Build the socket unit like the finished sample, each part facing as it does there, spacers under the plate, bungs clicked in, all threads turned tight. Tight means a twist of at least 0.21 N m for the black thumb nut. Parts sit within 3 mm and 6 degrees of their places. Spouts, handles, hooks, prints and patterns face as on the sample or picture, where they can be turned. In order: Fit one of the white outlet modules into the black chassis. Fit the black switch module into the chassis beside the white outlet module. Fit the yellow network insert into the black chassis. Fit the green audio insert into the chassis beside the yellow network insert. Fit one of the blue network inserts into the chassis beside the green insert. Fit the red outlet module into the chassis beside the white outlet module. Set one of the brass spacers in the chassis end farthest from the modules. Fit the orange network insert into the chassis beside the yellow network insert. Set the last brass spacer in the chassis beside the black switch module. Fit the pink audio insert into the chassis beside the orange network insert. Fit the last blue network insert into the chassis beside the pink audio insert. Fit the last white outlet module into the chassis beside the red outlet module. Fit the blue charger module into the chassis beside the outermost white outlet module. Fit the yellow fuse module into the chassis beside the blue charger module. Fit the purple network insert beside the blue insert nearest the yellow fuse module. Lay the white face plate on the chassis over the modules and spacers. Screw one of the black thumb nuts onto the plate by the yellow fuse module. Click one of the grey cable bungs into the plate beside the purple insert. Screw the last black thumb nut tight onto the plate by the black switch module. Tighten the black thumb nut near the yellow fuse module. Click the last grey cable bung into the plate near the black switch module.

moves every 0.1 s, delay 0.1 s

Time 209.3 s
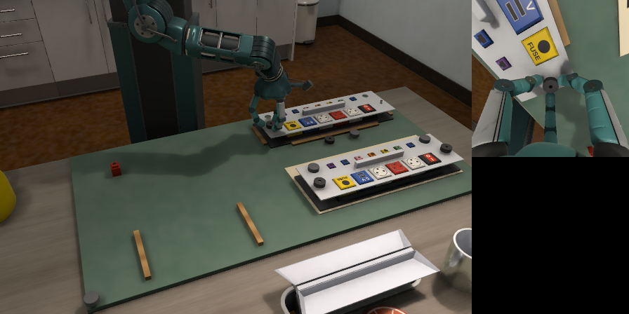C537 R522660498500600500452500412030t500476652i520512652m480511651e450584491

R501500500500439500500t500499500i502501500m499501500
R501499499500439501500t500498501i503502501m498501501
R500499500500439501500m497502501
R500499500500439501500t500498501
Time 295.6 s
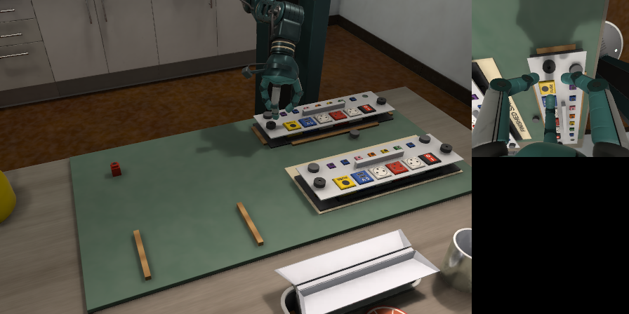C537 R526650499500600500523500597043t500470652i525515652m475515652e515598580

R494515498500493500500
R498510500
hold
hold
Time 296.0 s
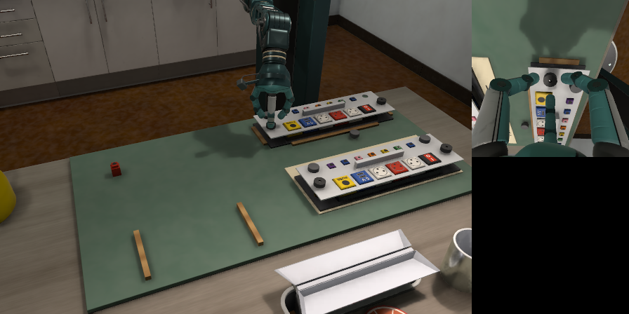C537 R522655498500600500510500599043t500470652i525515652m475515652e515598581

hold
hold
R500506500t500502499i498499499m502499499
R501511500t500507498i492495497m508495497
R501513500t500503499i497498499m503498499
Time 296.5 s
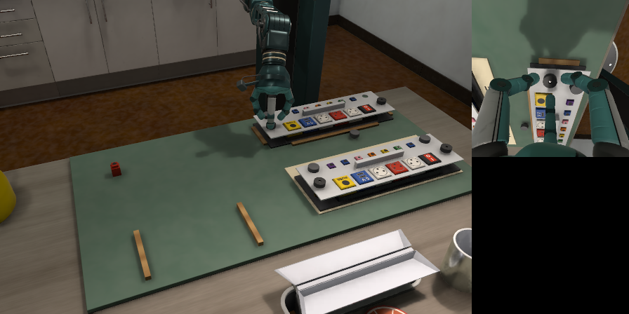C537 R522657498500600500510500599041t500471652i525514652m475514652e515598581

R500510500t500507498i491495497m509495497
R500506500t500497501i504502502m496502502
hold
R500500500
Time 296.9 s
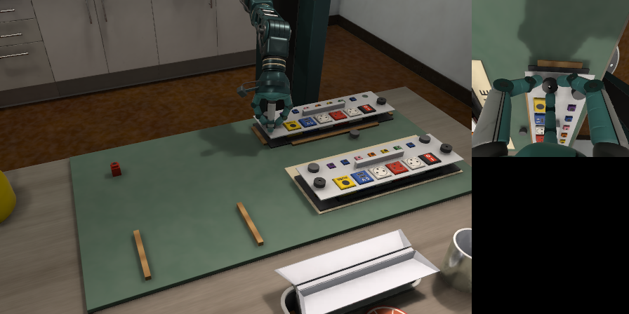C537 R522660498500600500510500599031t500475651i520512651m480512651e515598581

hold
Rt500501500i498499500m502499500
Rt500507500i493496500m507496500
Rt500511500i490494500m510494500
Rt500505500i497498500m503498500
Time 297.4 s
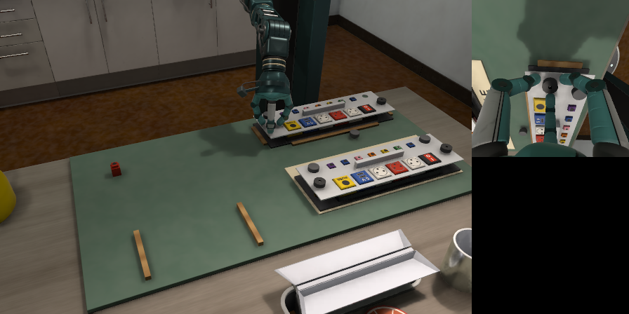C537 R522660498500600500510500599034t500474652i522513652m478513652e515598581

R500500500499502500500t500507497i490494495m510494495
R500500501499511500500t500517491i478487486m523487485
R500500501498521500500t500521488i473485482m527484481
R500499500498527499500i475486483
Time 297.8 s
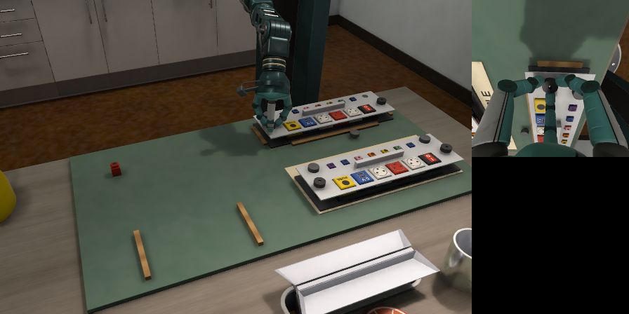C537 R522660498500600499516501599022t500480651i516509651m483510651e515598581

R500499500497529499500t500522487i473484480m529483479
R501499500497530499500t500524486i470483477m533481475
R501499499497530499500t500527484i468481474m536479471
R500499498498530498500t500528483i469482475m534480472
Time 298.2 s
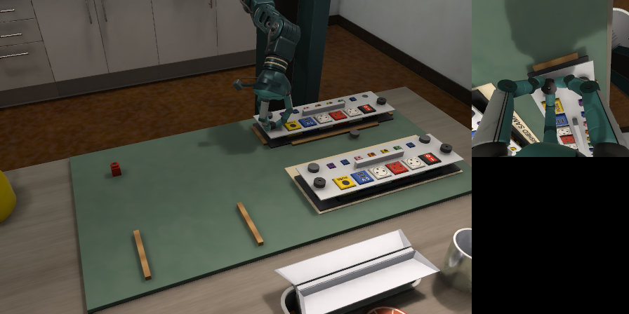C537 R522661499500600496551503586019t500480651i514508650m484509651e515598580

R499499498498530498500m532481473
R498499498497530498500m532481473
R498499498497531498500
R497499498497531497500
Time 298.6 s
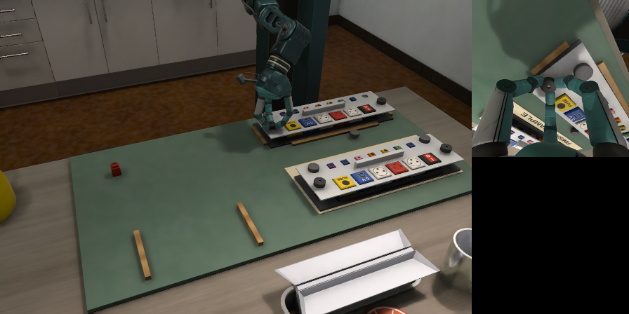C537 R523660499501600492580504560019t500479651i514508650m486508651e516598576

R497499499497531497500t500530482i470482476m532480473
R497499499497531497500i470482476m531480473
R497499499498530497500i470481476m531480474
R497499500499521498500i469481476m531480474
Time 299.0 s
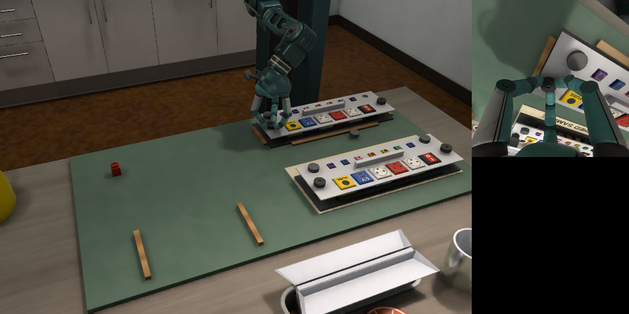C537 R523660498501599488597503525020t500479651i514508650m485508651e518598572

Ri466479474m531480474
Ri466478473m532480473
Ri466479473m532479473
Rt500521488i473483482m526483481
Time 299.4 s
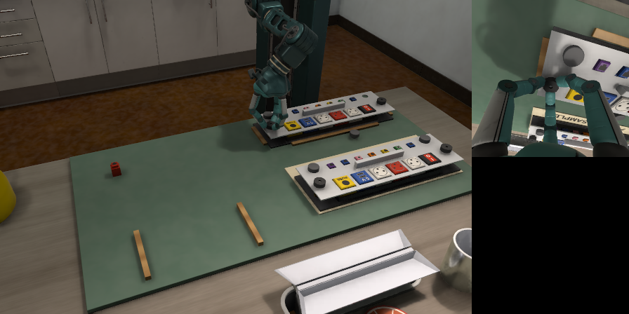C537 R522660498500599487600501509020t500482651i517510651m485509651e518598569

R499500500500501500500t500507497i490494496m510494495
R500499500500500500500t500499500i500500501m501500500
R500494500t500499500i501501500m500500499
R501489499499502500500t500498500i502501500m500500499
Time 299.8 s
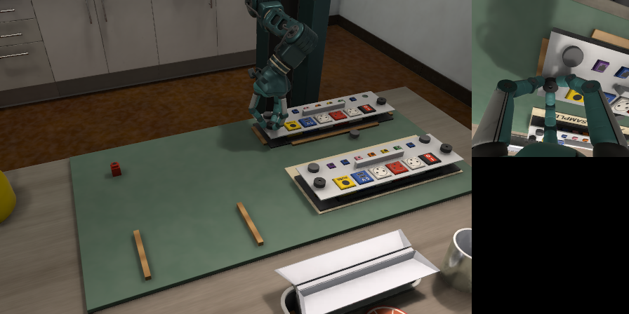C537 R522660498500599487600501509023t500480651i517510652m483510652e519598569

R507483499497509498500t500498500m500500499
R516482500494517496500t500494500i505503500m494504500
R525488502490525492500t500493501i507504501m492505501
R530495502488531489500t500494501m492504501
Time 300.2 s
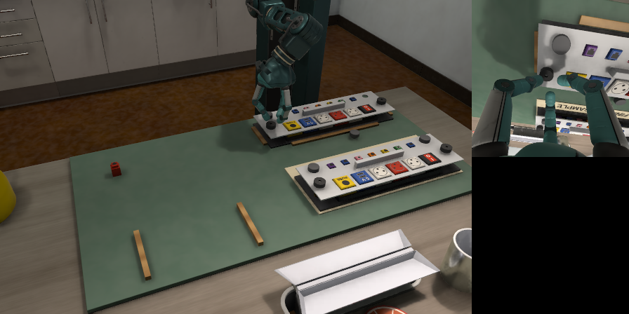C537 R527654498501598481600497493030t500476651i521512651m481511651e519598569

R532500503487533484500t500496501i504502501
R533501502488533481500
R533501502491534478500
R533500501494534476500t500499500
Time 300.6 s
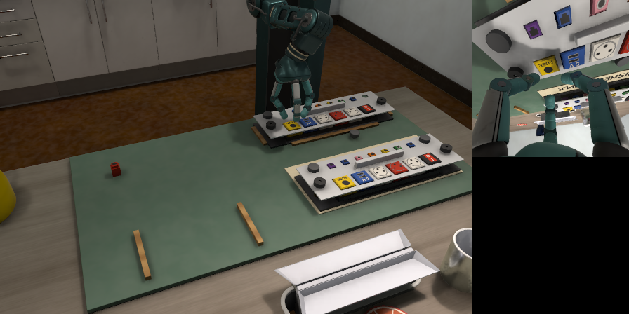C537 R540653498509592461583472453042t500471652i525515652m475515652e519598571

R534500501500533476500
R535500501505533476500
R536500499510533477500
R536500499514533479500
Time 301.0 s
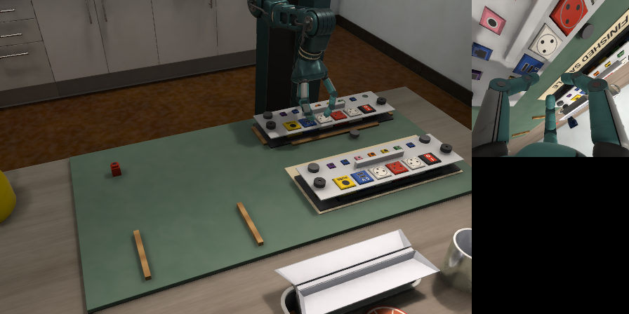C537 R555653499518588455540452422043t500470652i525515652m475515652e520598569

R535499498518533484500
R534499498521532489500
R533499498523532495500
R531500498524531501500
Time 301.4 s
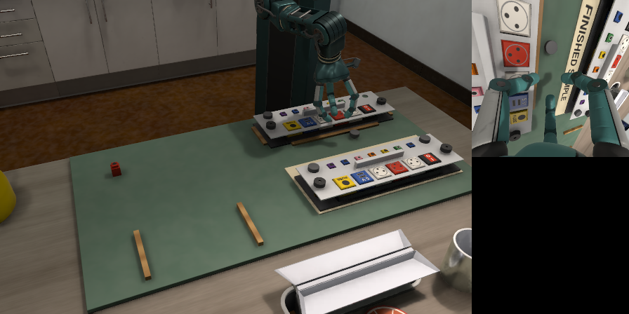C537 R569653498519593469491471405043t500470652i525515652m475515652e525596560

R531506498523531505500
R529513498520530507500
R521520499514522506500
R512523500508513504500
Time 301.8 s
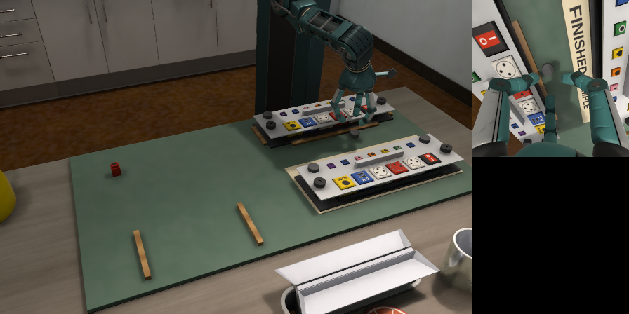C537 R581657498504600494452497412043t500470652i525515652m475515652e536588544

R503520501504506502500
R500512501502502501500
R499505500
R499502500
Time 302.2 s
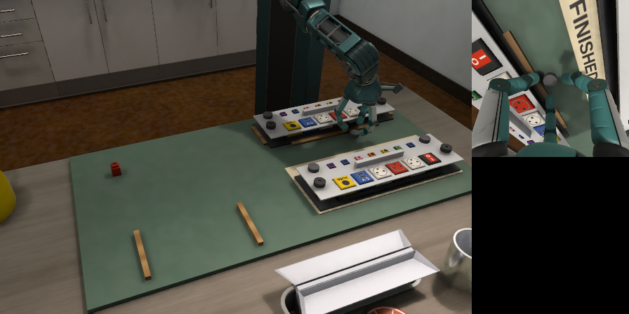C537 R583663499500600500445500416043t500470652i525515652m475515652e540583537

hold
hold
R500500500
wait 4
R501500499
hold
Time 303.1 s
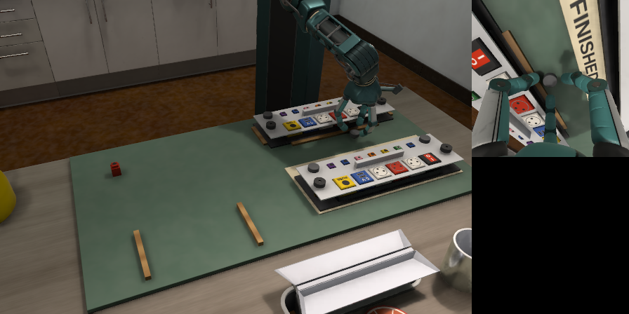C537 R582664499500600500445500416043t500470652i525515652m475515652e541583537

hold
hold
R501500500500507500500t500504500i497498500m503498500
R501501501500513500500t500509497i488493495m511494496
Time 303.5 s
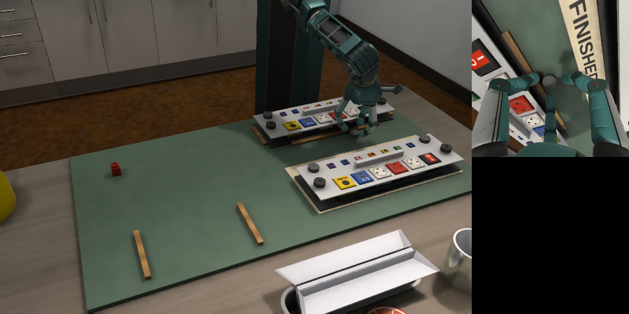C537 R583664498500600500445500416043t500470652i525515652m475515652e541583536

R500506501500511500500t500501500i498499500m501499500
R500510500t500503499i495497498m505497498
R500510499t500513495i484491492m516491492
R500506500t500501500i499499500m501500500
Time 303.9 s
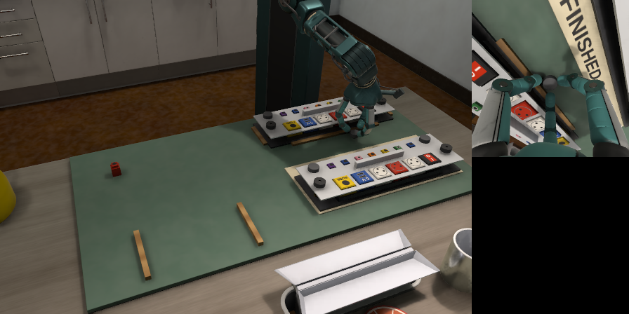C537 R583666499500600500435500424031t500474651i520511651m480512651e540584538

R500503500t500505499i493496498m507496498
Rt500494503i510506504m491505504
Rt500494503i511506504m491505504
Rt500493503i512507505m489506505
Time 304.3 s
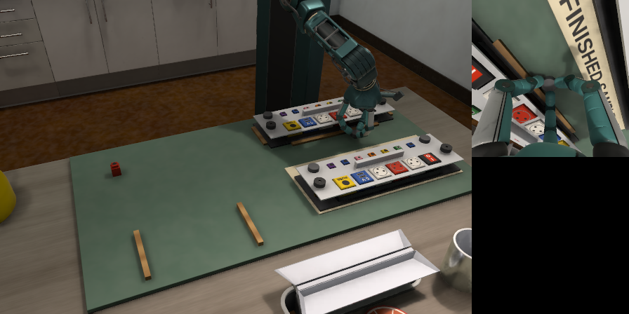C537 R583667498500600500435500424022t500478651i515509650m484509649e540583537

R500501500t500498501i504502502m496502502
Rt500501500i499499500m501500500
Rt500508499i493496499m507496499
Rt500507499i489493499m511493499
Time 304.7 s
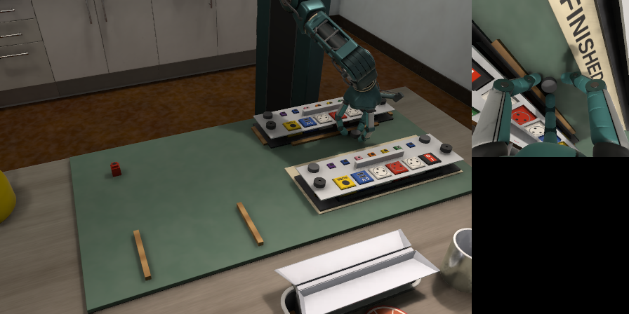C537 R583668498500600500435500424039t500473653i525514654m475514654e540583537

Rt500506499i494496499m506497499
Rt500505500i494497499m506497499
Rt500503499i495497498m505497498
Rt500509496i487492493m513492493
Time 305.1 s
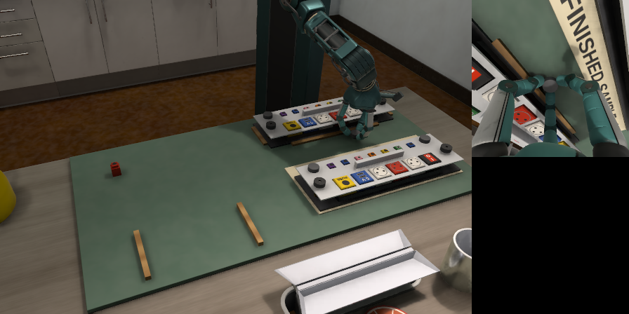C537 R583668498500600500435500424024t500480653i518510653m482510653e540583537

Rt500514492i480488488m520488488
Rt500516492i479488487m521488487
hold
R500496500t500515493
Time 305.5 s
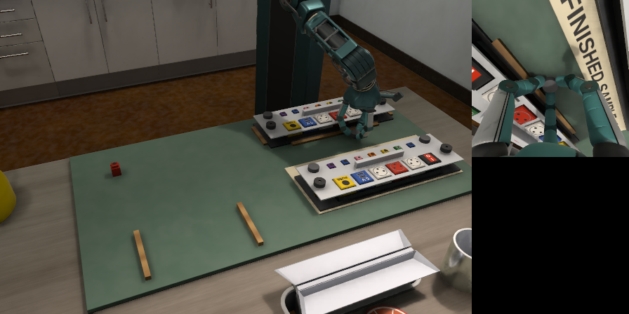C537 R583668498500600500435500424021t500481652i516509652m484509652e540583537

R500488501
R503476507500501500500
R507464519500502500500
R513465536500503500500
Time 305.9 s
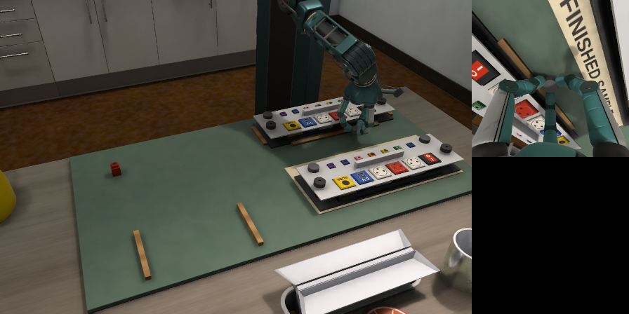C537 R583663499500600500435500424021t500481652i516509652m484509652e539585540

R518477552500504501500
R522490563500505501500
R524497567500505500500
R523501563500505499500
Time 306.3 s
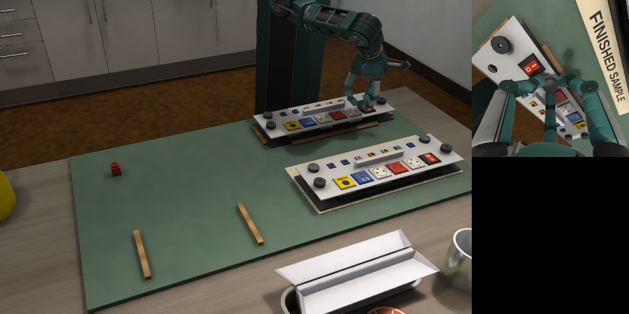C537 R590653518500600499431499428021t500481652i516509652m484509652e535593556

R521503557500505499500
R516507542500504500500
R509512523
R503512509
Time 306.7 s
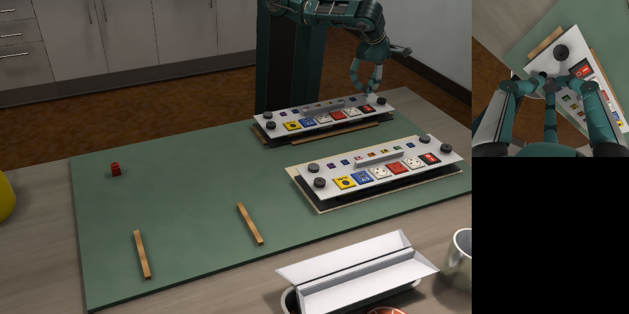C537 R599654541500600498426498433021t500481652i516509652m484509652e532596567

R500507502501500499500
hold
hold
hold
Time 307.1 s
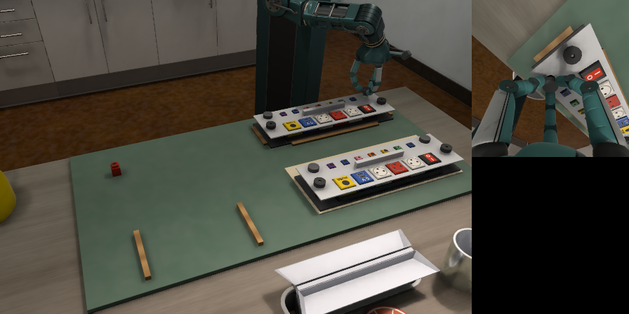C537 R600657543500600499426499433021t500481652i516509652m484509652e532596568

hold
R500503499t500524486i470482478m530482478
R500506499501500499500t500533477i460477463m540477463
R500507499t500534476i459476462m541476462
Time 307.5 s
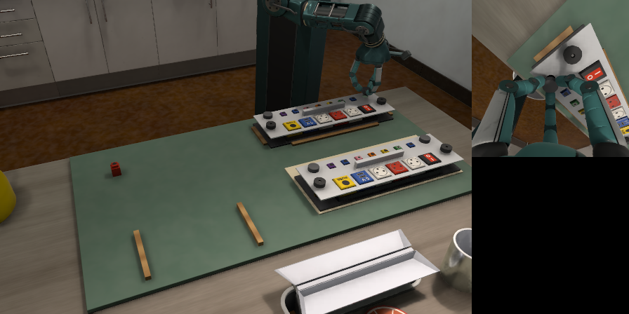C537 R600658543500600499426499433021t500481652i516509652m484509652e532596568

R500507499i459476462
R500507500
R499508500m541476462
R499510500
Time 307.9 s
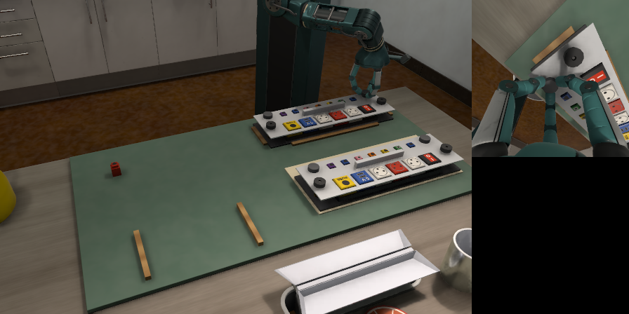C537 R600660542501600500426501433020t500482651i516509652m484509652e532596568

R500512500
R500513500
R500513500
hold
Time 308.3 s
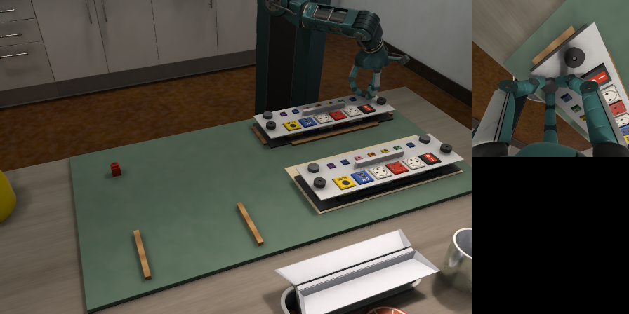C537 R600661542502600500426501433019t500482651i516509651m485509651e532596567

hold
R500506500t500527484i466481474m533481474
R500501500500500500500t500510496i487492494m513492494
R500500500t500499500i500500501m500500501
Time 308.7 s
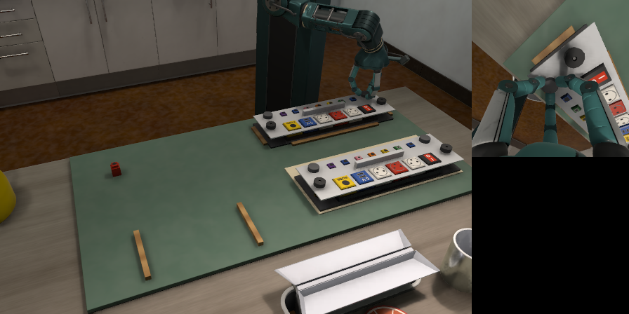C537 R600661542501600499426501433020t500482651i516509651m485509651e532596567

R500499500t500499500i501500500m499500500
R500497500t500499499i501501499m499500499
R500493500500500500500t500499499i501501499m499500499
R500490500500500501500
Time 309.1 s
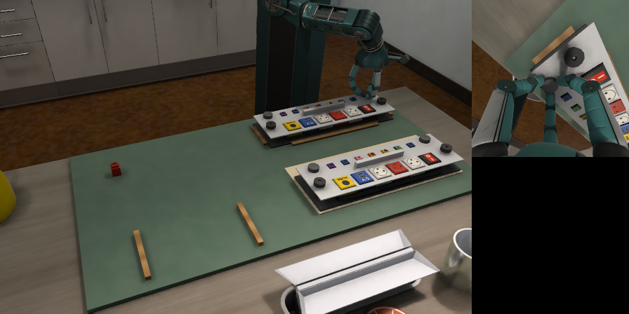C537 R600660542501600499426501433025t500479651i518510652m482510652e531596568

R500490500
R500494500501500501500t500499501i502501501m498501501
R500497500t500498502i503501501m497502501
hold
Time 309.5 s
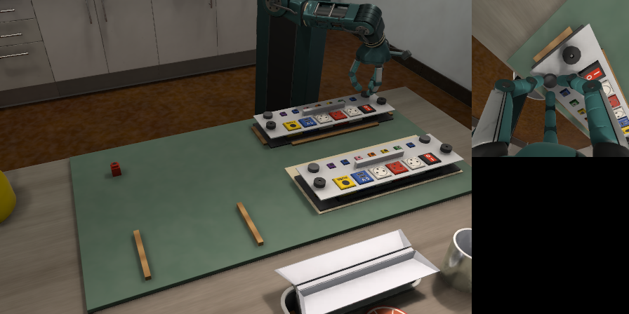C537 R600657542500600500426500433026t500478651i519511652m482510651e532596568

Rt500498500i502501500
Rt500502500i498499500m502499500
Rt500508500i492496500m507496500
Rt500511500i490494500m510494500
Rt500504500i497498500m503498500
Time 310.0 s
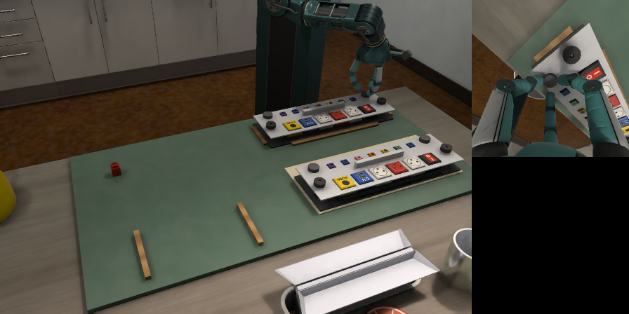C537 R600657542500600500426500433026t500479652i519511653m481511652e532596567

Rt500510495i487492493m513493493
Rt500502500i498499500m502499500
Rt500505498i493496497m507496497
Rt500515492i481489486m519489487
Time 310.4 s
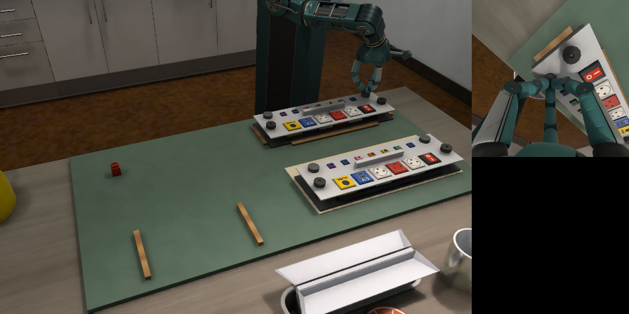C537 R600657542500600500426500433003t500489650i508505650m492505649e532596567

Rt500499502i501501502m498501502
Rt500497502i501501502m498501502
Ri501500501m499501501
Rt500502499i497498499m502499499
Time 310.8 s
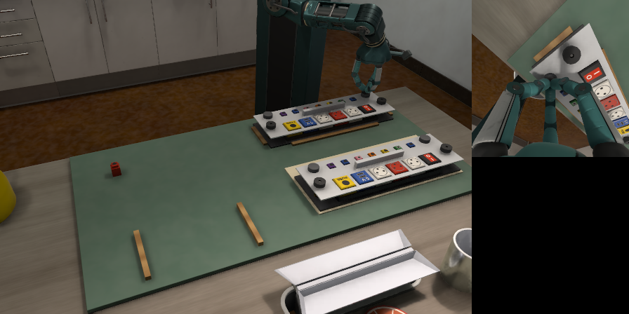C537 R600657542500600500426500433003t500490651i508505651m492505651e532596567

Rt500511494i486492491m513492491
Rt500501500i499499500m501500500
Rt500501500i498499499m502499499
Rt500499501i499500500m500500501
Rt500498502i503502502m498501502
Rm498501502
Rt500499501
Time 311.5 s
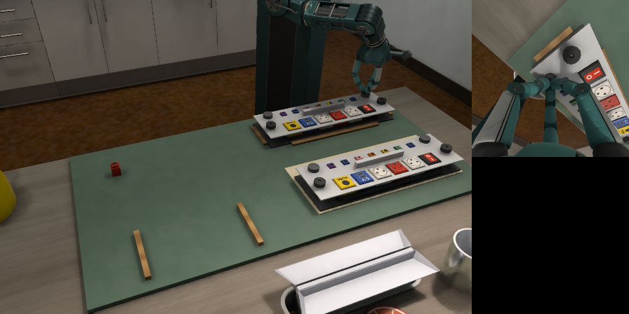C537 R600657542500600500426500433003t500489652i508505652m491505652e532596567

Ri501501500
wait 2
R500502500
R500504500
R500505500
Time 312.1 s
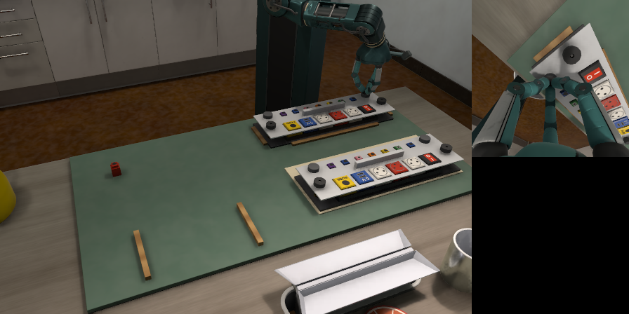C537 R600657542500600500426500433005t500489653i510506652m491505653e532596567

R500505500
R500507500
R501508500m499500500
R500509500
